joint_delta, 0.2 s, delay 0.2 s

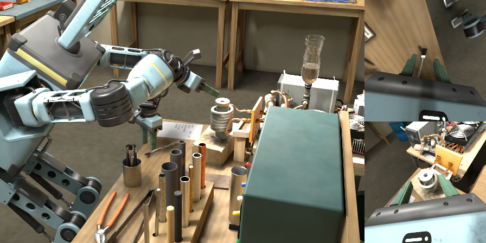R joints 141 28 -93 105 60 -53 -123, 630 6 264, 68 46 -57, 56 -83 1, 68. L joints 118 15 -90 110 82 -91 139, 416 -1 43, 0 0 -100, -69 73 0, 44. Torso joints 257. Base. Camera 660 -1429 865, -8 89 -45, 100 9 1

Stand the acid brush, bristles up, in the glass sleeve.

R500500500500501499500500 L472494478478465521482500 B500500500
